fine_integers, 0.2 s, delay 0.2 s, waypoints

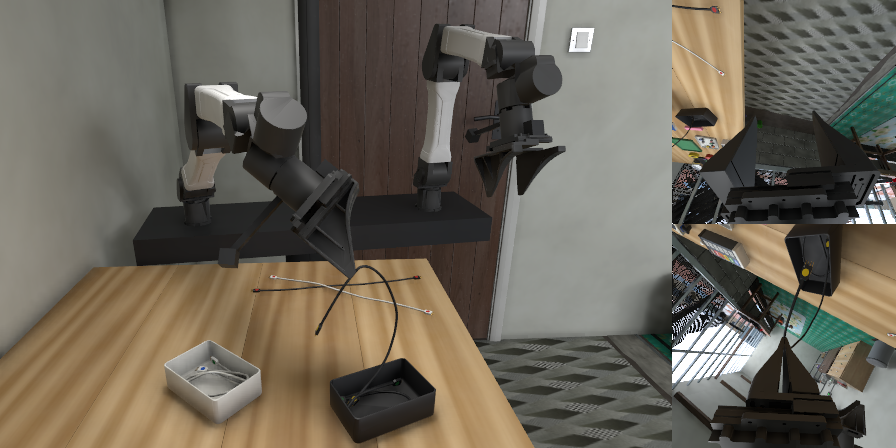R 666 -41 990, 49 69 -54, -85 23 -47, 1. L 399 320 1002, 37 2 -93, -24 97 -7, 75. Camera 1192 -143 1249, -93 16 -34, 17 99 0
66587,-4139,99029,-15002,15330,2092,86,39881,32042,100171,-3483,27398,-402,7500

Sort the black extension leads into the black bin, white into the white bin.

66823,-2856,97399,-15241,14456,2558,0,39870,31996,100167,-3446,27450,-438,7500
